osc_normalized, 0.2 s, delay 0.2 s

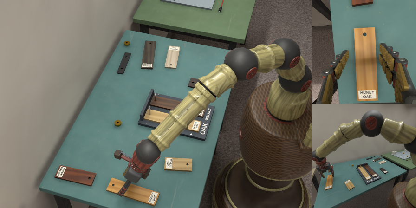R 708 375 56, 33 -12 -93, -35 -94 0, 70. Base. Camera 580 1215 1487, 1 -65 -76, -100 0 -1

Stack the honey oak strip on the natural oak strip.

[-0.003, -0.016, -0.088, 0.000, -0.001, 0.001, 0.54, 0.000, 0.000, 0.000]
